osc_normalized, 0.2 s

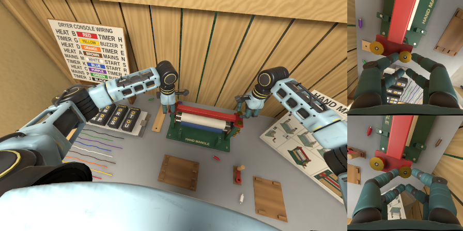R 557 -232 1018, 0 0 -100, 95 32 0, 20, tips 18 -18 131, 19 19 131, -19 7 127, -19 -7 127. L 490 134 1018, 0 0 -100, -95 -31 0, 21, tips 18 18 131, 19 -19 131, -19 -9 127, -19 9 127. Base. Camera 121 17 1549, 53 13 -84, 24 -97 0

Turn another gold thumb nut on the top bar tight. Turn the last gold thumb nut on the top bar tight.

[-0.050, 0.004, -0.004, 0.012, 0.001, -0.679, 0.90, 0.002, -0.014, 0.006, 0.000, 0.000, 0.000, 0.000, 0.014, 0.004, 0.000, -0.014, 0.003, 0.042, -0.001, -0.001, 0.001, 0.002, -0.668, 0.90, 0.000, -0.014, -0.001, 0.000, 0.013, 0.000, 0.000, 0.016, -0.003, 0.000, -0.010, 0.001, 0.000, 0.000, 0.000]
